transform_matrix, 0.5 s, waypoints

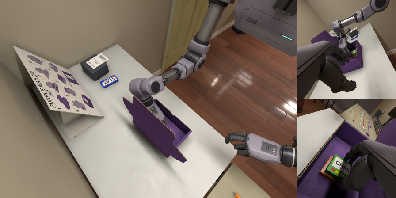R 456 -123 37, 0 4 -100, 7 100 4, 48, tips 15 15 124, 23 78 125, 5 78 125, -12 43 56, -28 40 51. L 344 182 167, 10 -33 -94, -28 90 -34, 52, tips 14 -13 124, 24 -80 126, 5 -81 125, -11 -40 66, -27 -38 59. Base. Camera 715 46 746, -39 -35 -85, -72 69 4
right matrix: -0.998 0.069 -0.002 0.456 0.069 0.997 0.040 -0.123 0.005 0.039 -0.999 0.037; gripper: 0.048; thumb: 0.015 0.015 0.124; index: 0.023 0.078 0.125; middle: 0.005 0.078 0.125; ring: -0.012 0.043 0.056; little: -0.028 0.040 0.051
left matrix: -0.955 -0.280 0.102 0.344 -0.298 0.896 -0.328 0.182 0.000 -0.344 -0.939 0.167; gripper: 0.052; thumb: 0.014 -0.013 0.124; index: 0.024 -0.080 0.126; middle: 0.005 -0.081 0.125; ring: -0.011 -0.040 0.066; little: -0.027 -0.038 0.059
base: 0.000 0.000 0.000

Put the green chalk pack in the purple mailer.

right matrix: -0.998 0.070 0.001 0.456 0.070 0.997 0.040 -0.124 0.002 0.039 -0.999 0.037; gripper: 0.050; index: 0.023 0.079 0.126; middle: 0.005 0.079 0.125; ring: -0.012 0.042 0.056; little: -0.027 0.040 0.051
left matrix: -0.955 -0.280 0.102 0.344 -0.298 0.896 -0.329 0.182 0.000 -0.344 -0.939 0.167; thumb: 0.015 -0.014 0.124
